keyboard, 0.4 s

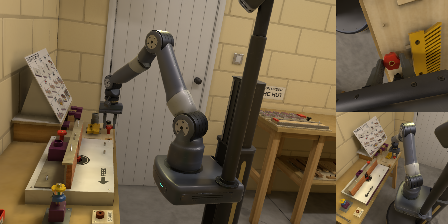R -222 503 1432, 1 100 0, -97 1 -23, 35. Base. Camera 542, 4 26 96, 99 -15 0

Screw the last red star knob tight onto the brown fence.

> r36 s3 q4 x9
